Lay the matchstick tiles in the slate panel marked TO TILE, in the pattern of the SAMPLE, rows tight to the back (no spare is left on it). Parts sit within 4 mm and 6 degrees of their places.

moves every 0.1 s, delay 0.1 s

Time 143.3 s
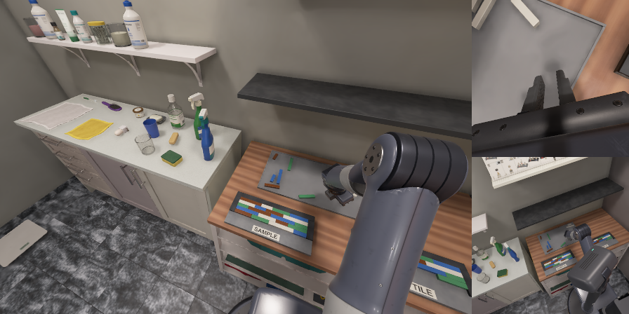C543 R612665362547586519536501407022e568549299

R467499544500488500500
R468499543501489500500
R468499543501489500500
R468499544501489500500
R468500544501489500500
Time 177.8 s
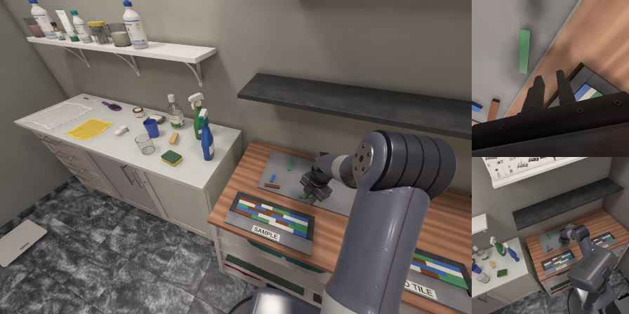C543 R577665360500600500551500414022e563548300

R467501543501482500500
R468502542501482501500
R467503543500481501500
R468503542500482500500
R470504539501484500500
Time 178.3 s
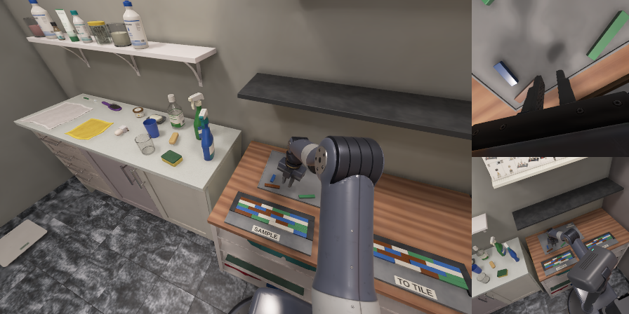C543 R559666384500600499577500437022e554561313

R475504532501486501500
R485503519501491501500
hold
hold
hold
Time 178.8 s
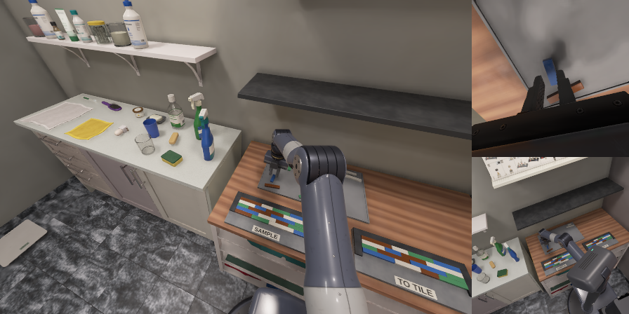C543 R548668398499600500589500454022e549573321

hold
hold
R501498498
hold
hold
R501499499
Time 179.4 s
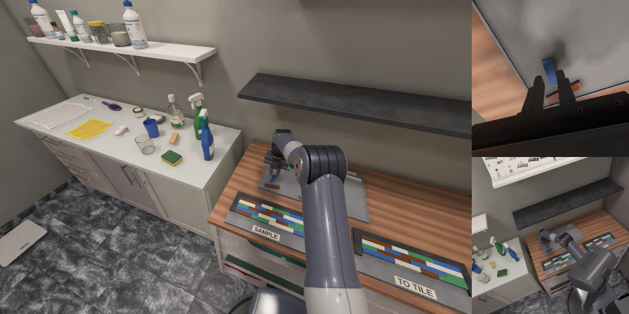C543 R548668397499600500589501454022e549572321

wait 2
R500506499
R500514499
R500516498
R500513498
R500507499
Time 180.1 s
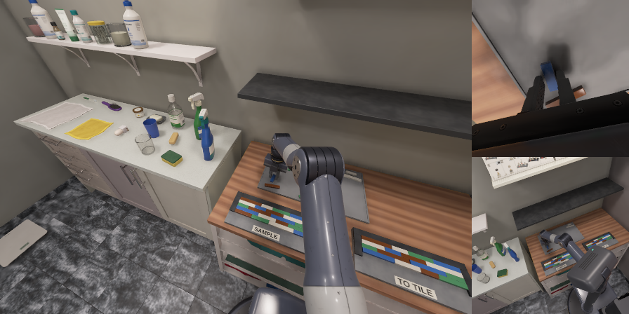C543 R548674397499600500589501454022e549575322

hold
hold
hold
R501499499500500499478
hold
hold
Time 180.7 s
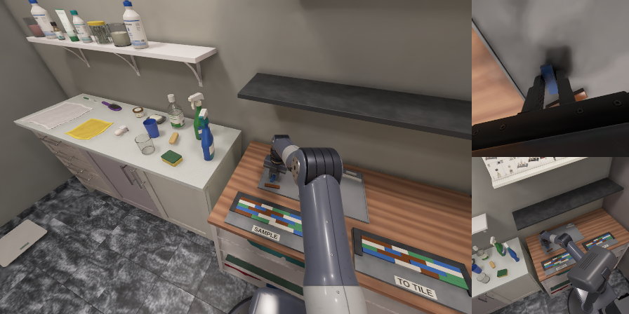C543 R548675397500600500589500454017e549576323

hold
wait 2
R500494498
R500486498
R508483492501502500500
R522486480500507500500
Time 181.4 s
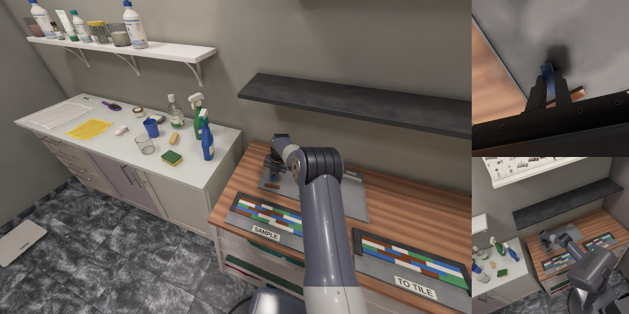C543 R548672397500600500589500454015e549574322

R534491468500511501500
R539492463500513501500
R540493461500513500500
R541494461500513499500
R542495461500513500500
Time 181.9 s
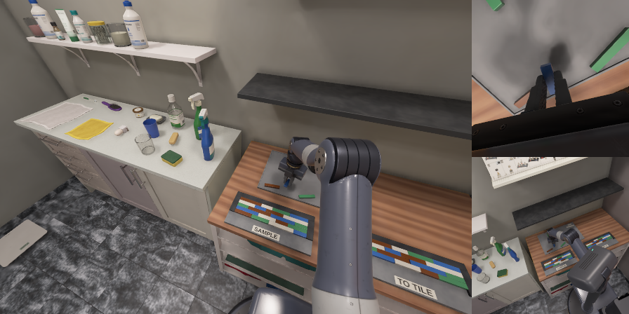C543 R565667382499600501578501438015e557560312

R541495462499513500500
R541495461499514500500
R541496461500514500500
R540497462500513499500
R541497461500513499500
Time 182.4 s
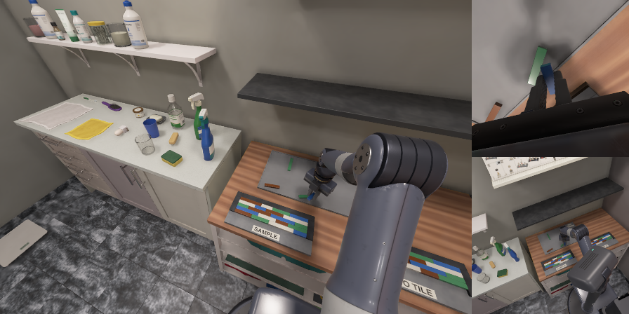C543 R587665362499600501560501420015e568551301

R541497462500513500500
R540497462500513500500
R540498462500513500500
R540499462499513500500
R540499462499513499500
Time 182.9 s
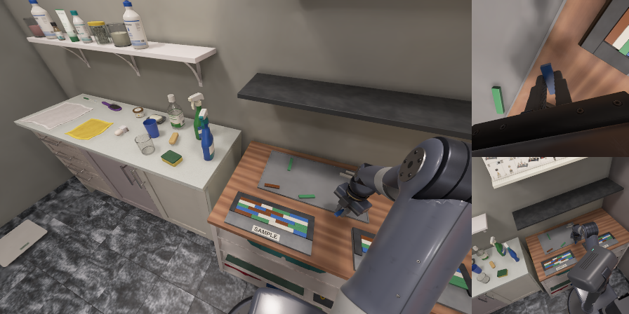C543 R610664341499600501538501408015e579546290

R540499462500513499500
R541500462500513500500
R541501462500513500500
R539501463500513499500
R539501462499513499500
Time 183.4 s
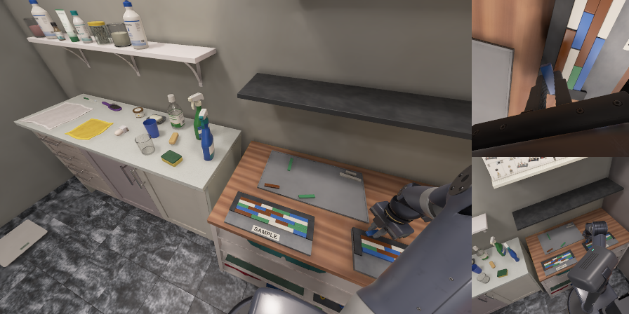C543 R632665321500600501514501401015e589545280

R541501461499514500500
R541502462500514500500
R539502463500513500500
R540503462500513499500
R540503463500513499500
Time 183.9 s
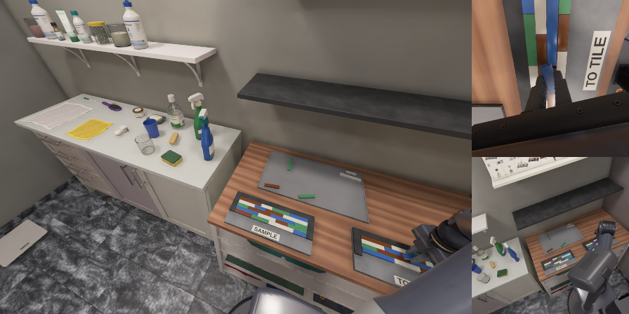C543 R654666301500600501489501401015e601549271

R540504463500513500500
R539505464500513500500
R535506467499512500500
R524504477499508499500
R511502489
